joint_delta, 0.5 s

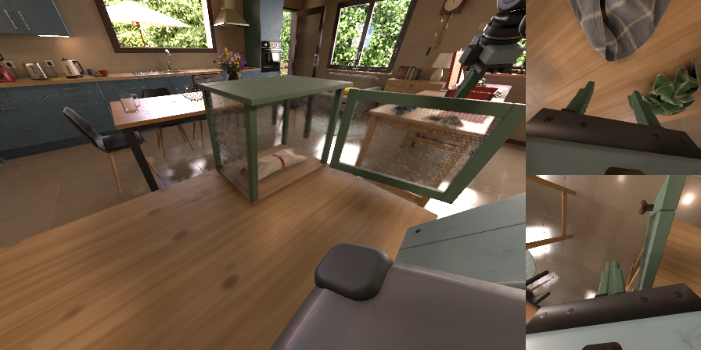R joints 62 129 -35 57 111 -91 -76, 193 -823 1122, 6 -31 -95, -42 86 -30, 0. L joints 123 67 -69 102 97 -99 -14, 517 371 938, 12 -15 -98, 77 64 -1, 66. Torso joints 297. Base. Head -45 35. Camera 209 -62 1215, 58 -58 -57, -71 -71 0

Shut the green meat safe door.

R551526445602507521549502 B500500500
